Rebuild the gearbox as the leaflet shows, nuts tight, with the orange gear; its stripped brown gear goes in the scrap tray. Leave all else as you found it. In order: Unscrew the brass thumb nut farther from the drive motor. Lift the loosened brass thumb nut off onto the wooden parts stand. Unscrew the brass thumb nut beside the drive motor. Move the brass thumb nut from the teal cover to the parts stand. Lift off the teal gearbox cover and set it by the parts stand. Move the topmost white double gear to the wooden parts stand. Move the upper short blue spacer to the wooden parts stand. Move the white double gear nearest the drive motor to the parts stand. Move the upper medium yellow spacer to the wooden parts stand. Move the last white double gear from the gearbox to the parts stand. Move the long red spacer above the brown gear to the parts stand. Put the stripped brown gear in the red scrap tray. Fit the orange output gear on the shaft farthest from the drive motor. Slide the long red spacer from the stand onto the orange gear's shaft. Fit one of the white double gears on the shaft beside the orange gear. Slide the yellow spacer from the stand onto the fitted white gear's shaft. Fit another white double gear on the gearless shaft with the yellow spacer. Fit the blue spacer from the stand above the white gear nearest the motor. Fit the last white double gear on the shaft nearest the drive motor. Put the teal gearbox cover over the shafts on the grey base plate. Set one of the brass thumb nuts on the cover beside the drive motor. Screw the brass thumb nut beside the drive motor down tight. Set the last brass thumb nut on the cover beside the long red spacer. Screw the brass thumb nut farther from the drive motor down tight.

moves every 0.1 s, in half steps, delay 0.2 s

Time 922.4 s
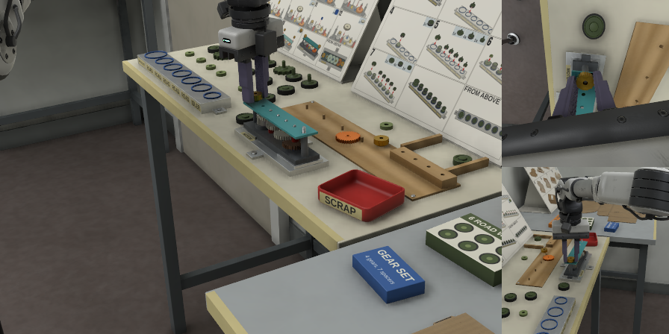C526 R495612551500600500570500571024e412535583

R500500500500548500500
R500498500500584500500
R500500500500604500500
R500502500500608500500
R500500500500608500500
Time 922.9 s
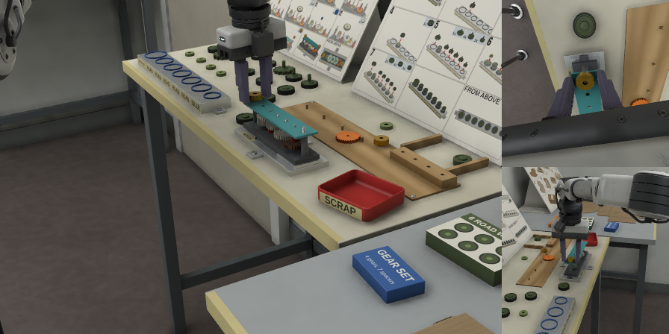C526 R495612551500600500589500545034e412538584

R500500500500608500500
R500500500500608500500e502534509
R500500500500608500500
R500500500500608498500
R500500500500608500500
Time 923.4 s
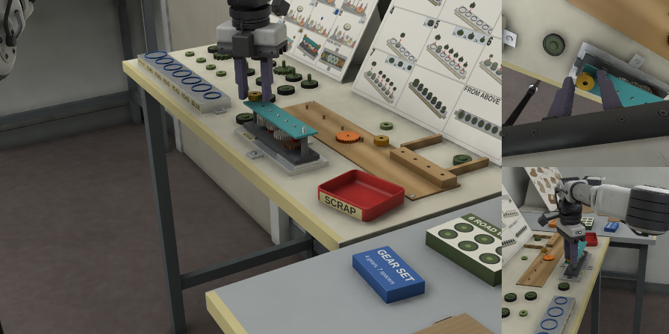C526 R495612551500600500587500450034e412545586

R500500500500608500500
R500500500500608500500
R500500500500608500500
R500500500500608500500
R500500500500608500500
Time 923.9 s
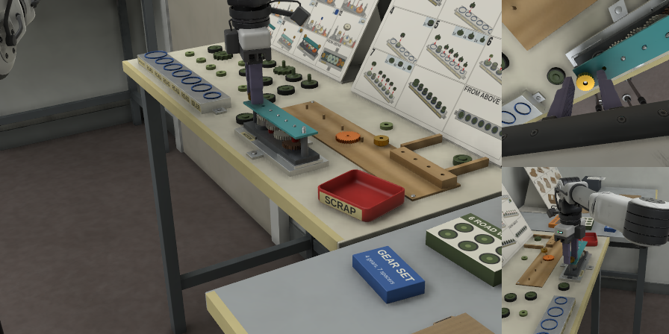C526 R495612551500600500506500400034e412551587

R500500500500608498500
R500500500500610498500
R500500500500610500500
R500500500500608500500
R500500500500608500500
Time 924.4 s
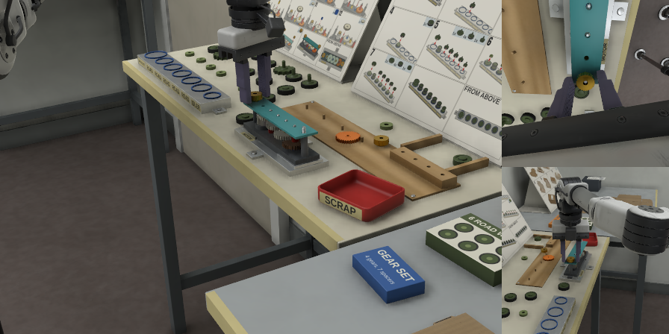C526 R495612551500600500419501441034e412555588

R500500500500608500500
R500500500500608500500
R500500500500608500500e504520501
R500500500500608500500
R500500500500608500500
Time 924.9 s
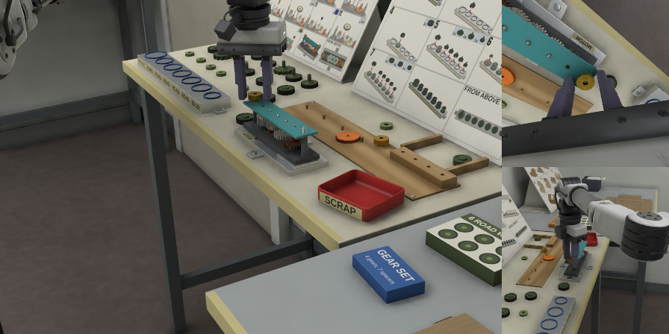C526 R495612551500600500406500535034e412558588

R500500500500608498500
R500500500500608498500
R500500500502600499481
R500500500502564500500
R500500500500526500500
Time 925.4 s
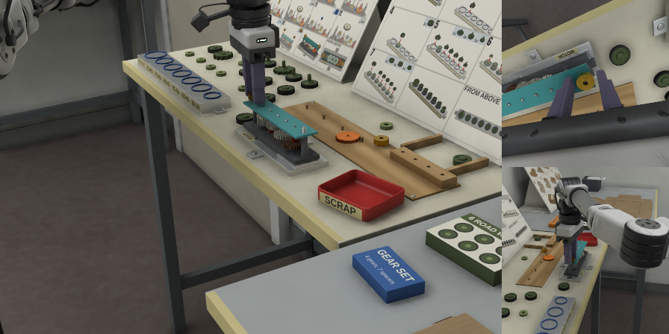C526 R495612551500600500478500598034e413562588

hold
R500502500500494500500
R500502500500458500500
R500500500500416502500
R500500500500394502500
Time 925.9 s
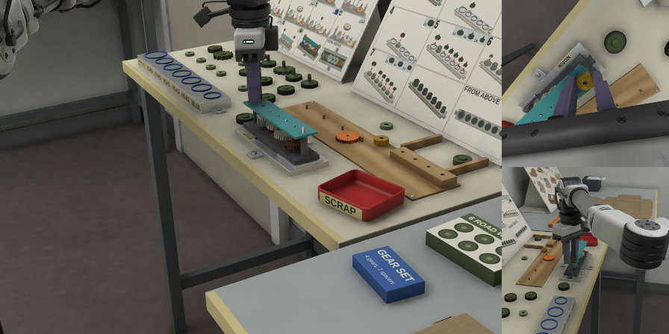C526 R495612551500600500506500600023e413562588

R500502500500392500500
R500502500500392500500
R500502500498392500500e498496500
R500502500498390500500
R500500500500390500500
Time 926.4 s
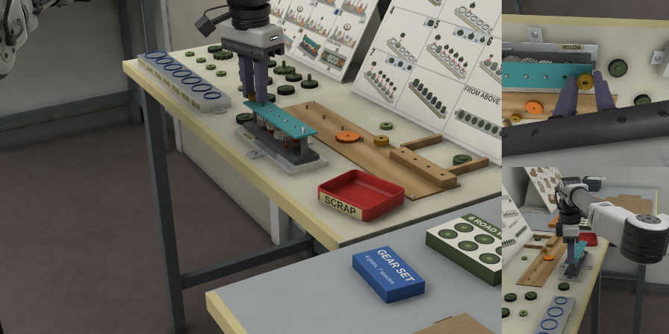C526 R495612551500600500420500560023e413559588

R500502500500392500500
R500502500498392500500
R500502500498390500500
R500502500500390502500e502492499
R500502500500392502500
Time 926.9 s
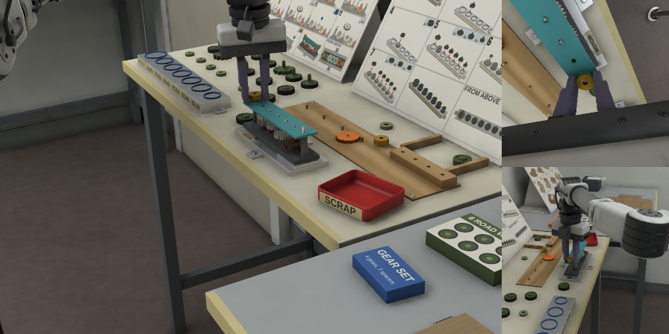C526 R495612551500600500403500475023e412556588

R500502500500392500500
R500502500500392500500
R500502500500392502500
R500502500500390502500
R500502500500390500500
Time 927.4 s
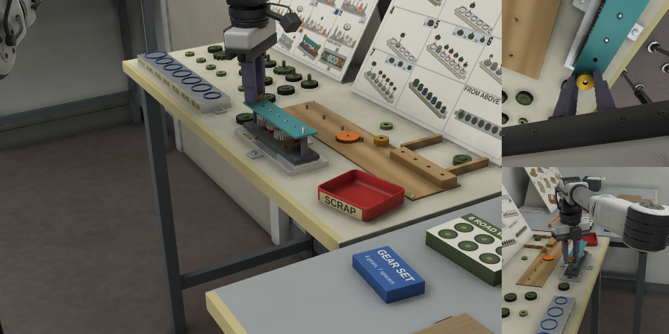C526 R495611551500600500468500405023e412552588

R500502500500392500500
R500502500498392500500
R500502500498390500500e497484497
R500502500498390501500
R500502500498392501500
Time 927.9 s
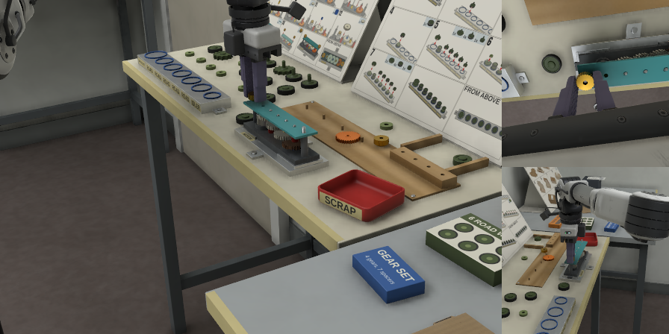C526 R495611551500600500562500422023e412546586

R500502500500392500500
R500502500500392500500e501480494
R500502500500390502500
R500502500500390502500
R500502500500398502500
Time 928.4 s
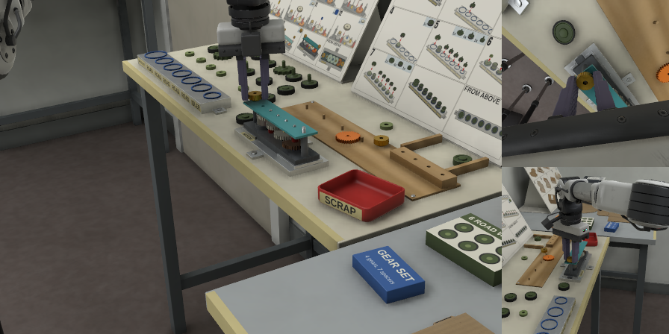C526 R495611551500600500599500510023e412541585

R500502500500436500500
R500502500500476500500
hold
hold
R500502500500502502511
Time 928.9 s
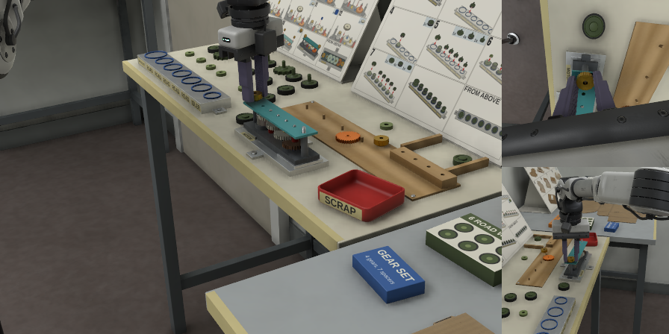C526 R495611551501600500570499571023e412535583

hold
R500502500500504500500
R500502500500510500500
R500500500500546500500
R500498500500586500500e498528510
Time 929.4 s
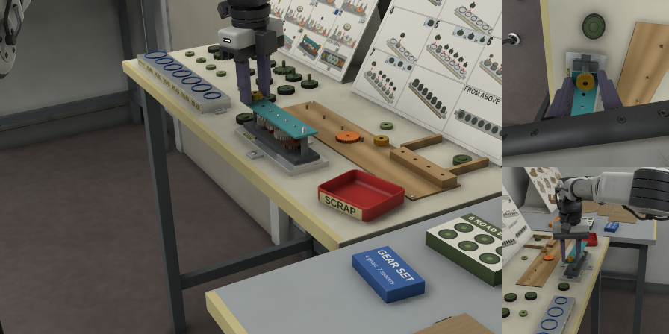C526 R495612551500600500572500569034e412536583

R500500500500604500500
R500500500500608500500
R500500500500608498500
R500500500500608498500
R500500500500608500500
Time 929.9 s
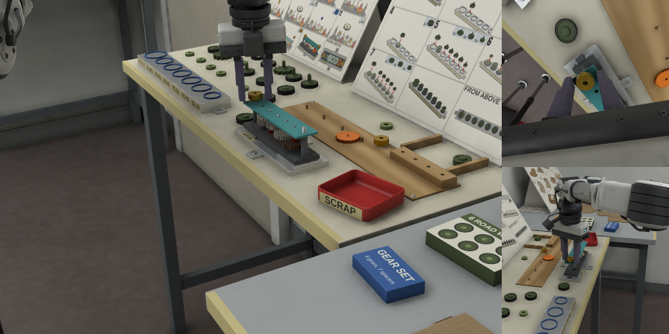C526 R495611551500600500600500497034e412541585

R500500500500608500500
R500500500500608500500
R500500500500608498500
R502500500500608498500e501524504
R500500500500608500500
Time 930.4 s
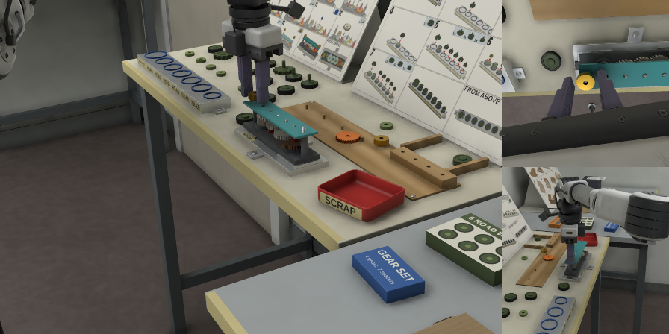C526 R495611551500600500553500415034e412547587

R500500500500608500500
R500500500500608498500
R500500500500608500500
R500500500500608500500
R500500500500608500500
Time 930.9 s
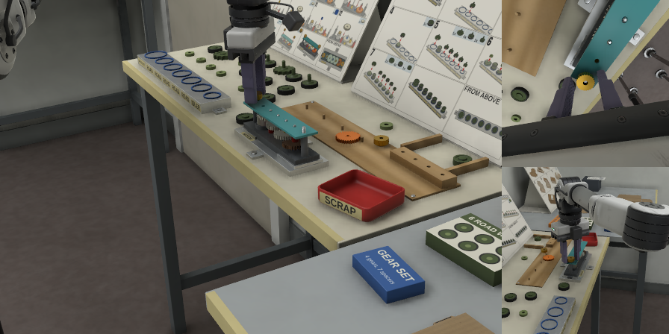C526 R495611551500600500458500409034e412552588

R500500500500610498500
R500500500500610498500
R500500500500608500500
R500500500502608500500
R500502500500608500500e504518501
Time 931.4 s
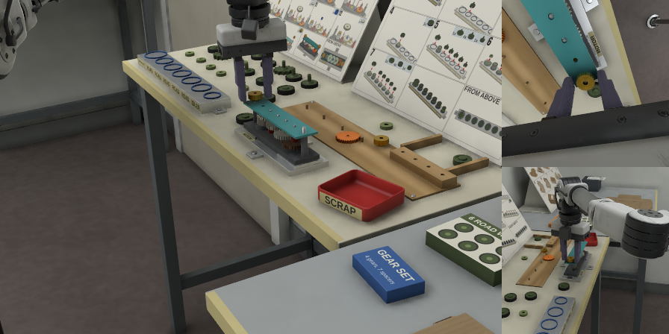C526 R495611551500600500401500487034e412556588

R500502500500608500500
R500500500500608500500
R500498500500608498500
R500500500500608498500
R500500500500608500500
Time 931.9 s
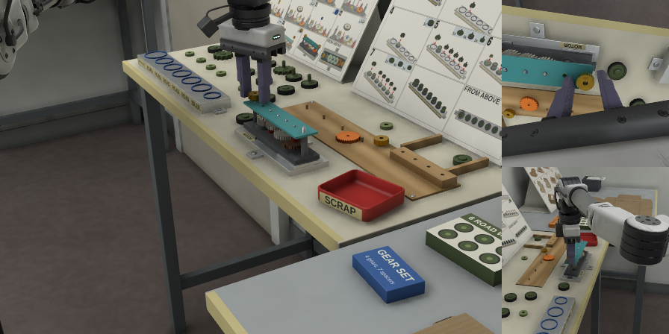C526 R495612551500600500434500576034e413560588

R500500500502600500480
R500500500500564500500
R500500500500526500500
R500500500500506500500
R500500500500494500500
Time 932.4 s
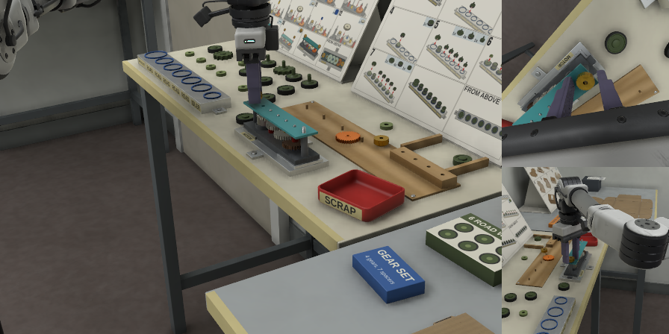C526 R495611551500600500506500600032e413562588

R500500500500456500500
R500500500500416500500e500500500
R500500500500396500500
R500500500500392500500
R500500500500392500500
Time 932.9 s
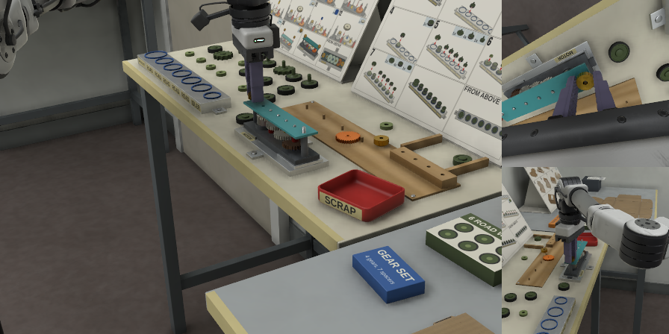C526 R495611551500600500467500595024e413562588

R500500500500392502500
R500500500500390502500
R500500500500390500500
R500500500500392500500
R500500500498392500500
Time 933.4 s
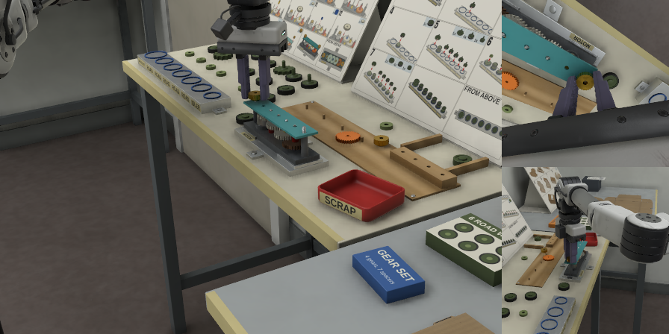C526 R495611551500600500401500514024e413558588

R500500500498390500500
R500500500500390500500
R500500500500392502500
R500500500500392502500e502494499
R500502500500392500500
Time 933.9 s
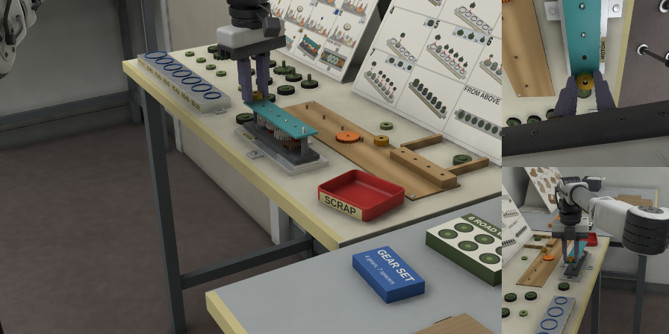C526 R495611551500600500427500432024e412554588

R500502500500390500500
R500502500498390500500
R500500500498392500500
R500500500498392500500
R500500500498390500500
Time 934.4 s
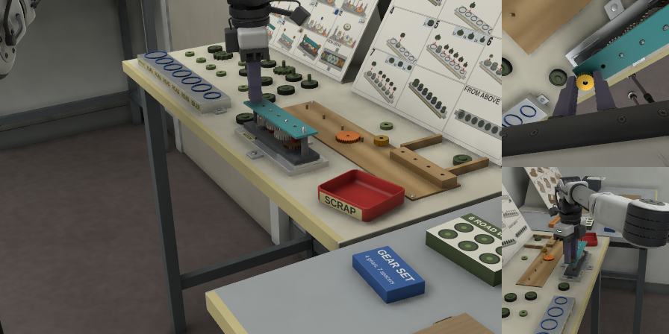C526 R495611551500600500518500402024e412551587

R500500500498390500500
R500500500500392500500
R500500500500392502500
R500500500498392500500
R500502500500390500500
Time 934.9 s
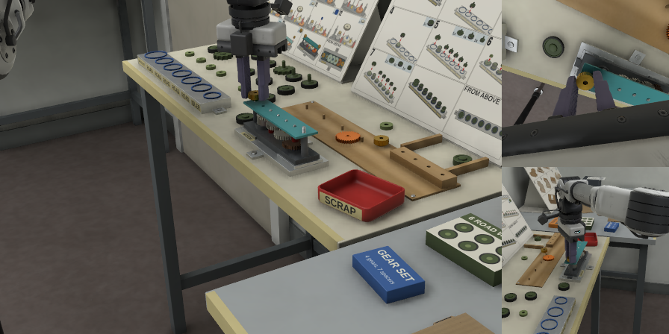C526 R495611551500600500592500461024e412545586

R500502500500390500500e501482494
R500502500500392502500
R500502500500400502500
R500502500500436500500
R500502500500474500500
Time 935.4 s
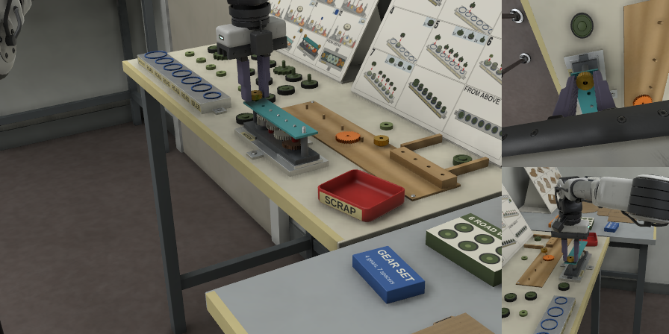C526 R495611551500600500583500556024e412539584

hold
hold
R500502500500502500511
hold
R500502500500504500500
R500502500500512502500
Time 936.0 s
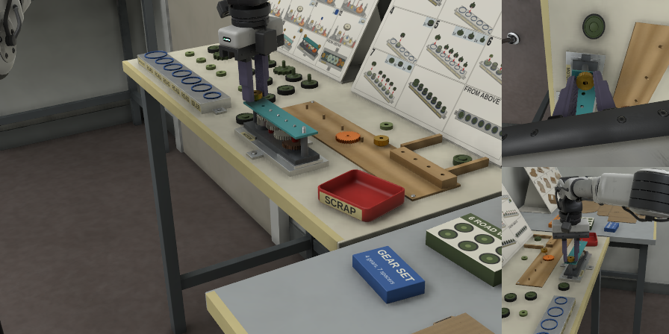C526 R495611551500600500570499571024e412536583

R500500500500546500500
R500500500500584500500
R500500500500604500500
R500500498500608500500
R500500500500608500500
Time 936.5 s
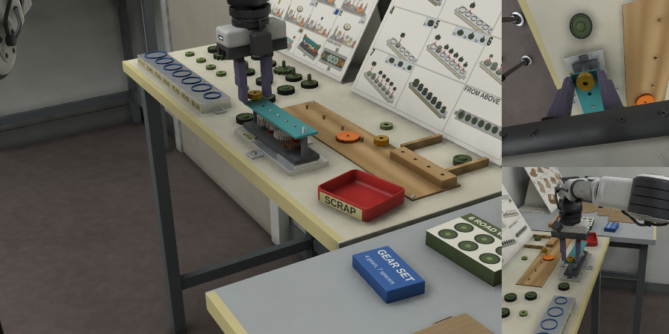C526 R495611551500600500593500536035e412539584

R500500502500608500500
R500498500500608498500e498530508
R500500500500608498500
R500500500500608500500
R500500500500608500500
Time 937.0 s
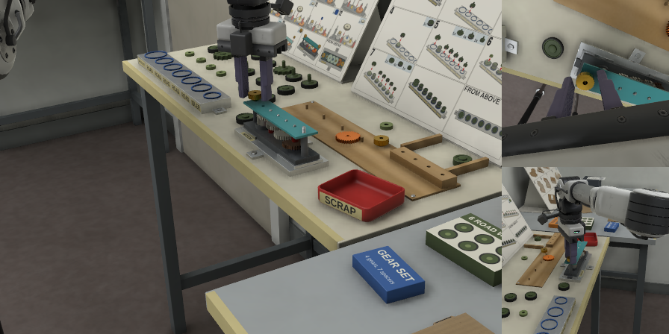C526 R495611551500600500581500442035e412545586

R500500500500608500500
R500500500500608500500
R500500500500608500500
R500500500500608500500
R500500500500608500500
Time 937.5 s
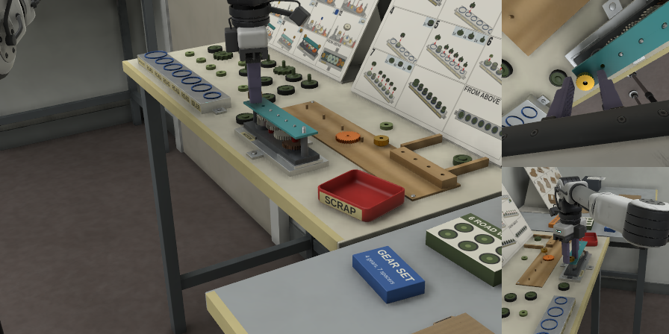C526 R495611551500600500496500400035e412551587

R500500500500608498500
R500500500500608498500
R500500500500608500500e501522502
R500500500500608500500
R500500500500608500500
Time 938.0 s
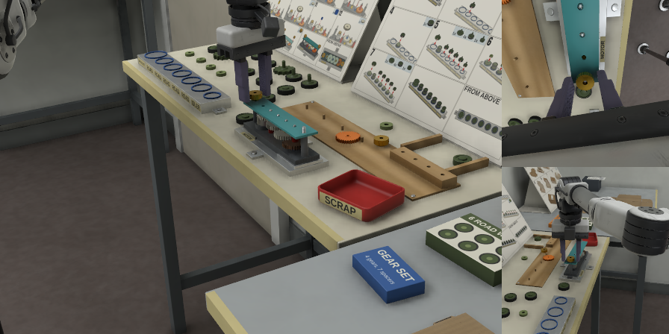C526 R495611551500600500414500449035e412555588

R500500500500608500500
R502500500500608500500
R500500500500608500500
R500500500500608500500
R500500500500610498500
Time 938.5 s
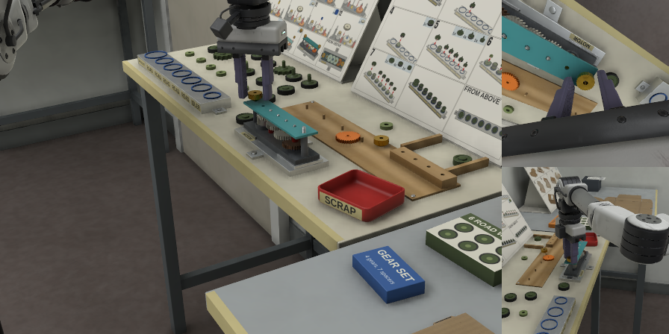C526 R495611551500600500410500544035e413559588

R500502500500610498500
R500502500502608500500
R500500500502600500480
R500500500500564500500
R500500500500526500500
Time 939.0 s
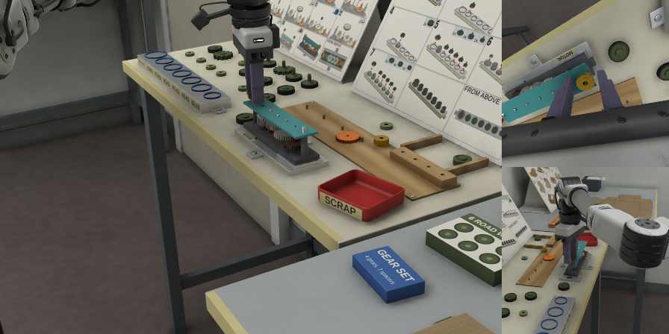C526 R495611551500600500487500599035e413562588

hold
R500500500500494500500
R500500500500456500500
R500500500500416500500
R500500500500396500500e500498500
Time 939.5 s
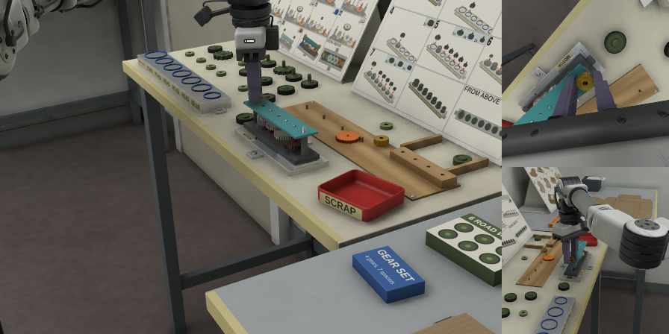C526 R495611551500600500502500600024e413562588

R500500500500392500500
R500500500500392500500
R498500500500392500500
R500500500500390500500
R500500500500390500500
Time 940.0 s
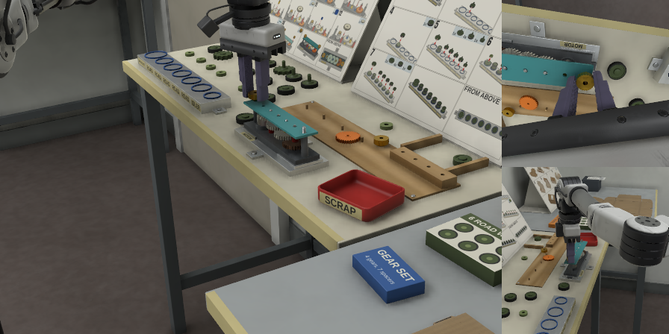C526 R495611551500600500420500560024e413560588

R500500500498392500500
R500500500498392500500
R500500500500390502500
R500500500500390502500
R500500500500392500500
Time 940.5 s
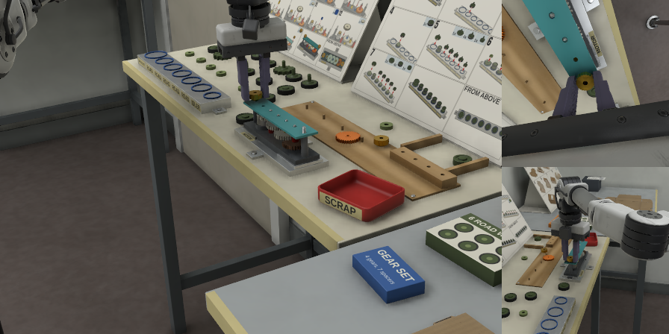C526 R495611551500600500406500465024e412557588

R500500500500392500500
R500500500500392500500
R500500500500390500500e496490499
R500500500498390500500
R500500500498392500500
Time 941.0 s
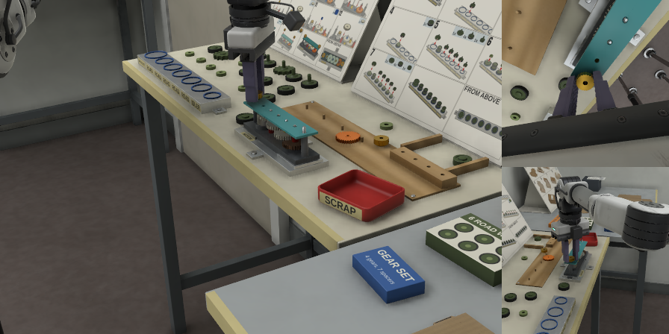C526 R495611551500600500488500401024e412552587

R500500500498392500500
R500500500500392500500
R500500500500390502500
R500500500498390500500
R500500500498392500500
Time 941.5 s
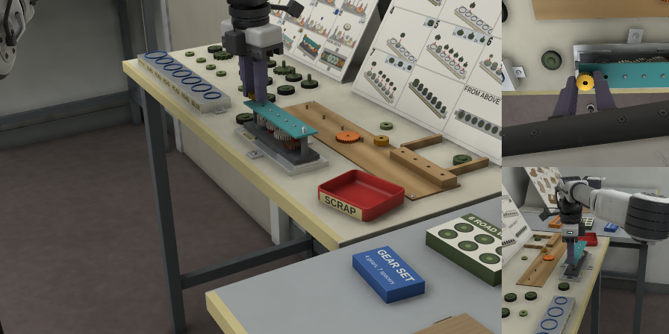C526 R495611551500600501570501428024e412548587

R500500500500392500500e499482496
R500500500500390500500
R500500500500390500500
R500500500500392500500
R500500500500400500500
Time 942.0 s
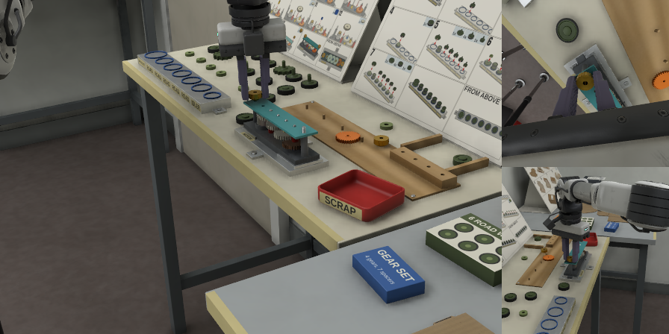C526 R495611551500600500598500520024e412542585

R500500500500436500500
R500500500500476500500
hold
hold
R500500500500500500510
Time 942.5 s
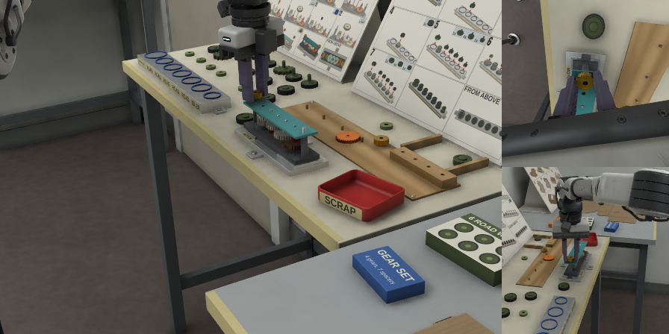C526 R495611551500600500571500571024e412536583

hold
R500500500500502500500
R500500500500510500500
R500500500500546500500
R500500500500584500500
R500500500500604500500e497534512
R500500500500608500500
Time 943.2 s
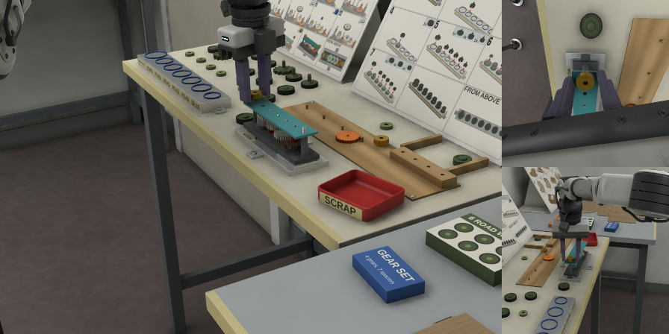C526 R495611551500600500580500560034e412537584

R500500500500608500500
R500500500500608500500
R500500500500608500500
R500500500500608498500
R500500500500608498500
